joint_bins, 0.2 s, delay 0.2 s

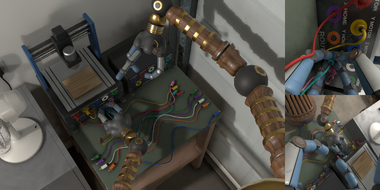R joints 34 74 -63 55 100 -107 11, 791 -241 1163, -27 55 -79, 95 27 -14, 32, tips 0 -26 163, 146 0 158, 0 26 163, -146 0 157. L joints -3 40 -70 50 -48 -52 -31, 903 -92 863, 97 3 -23, 14 71 69, 8, tips 0 13 177, 14 0 178, 1 -14 178, -13 -1 178. Torso joints 451. Base. Camera 158 167 2301, 42 -27 -87, -58 -81 -3

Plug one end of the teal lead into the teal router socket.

129 127 128 132 128 128 130 42 128 128 128 128 128 128 128 128 128 128 128 128 146 120 118 155 132 126 114 0 128 138 134 140 128 137 128 115 137 115 128 138 129 128 128 128
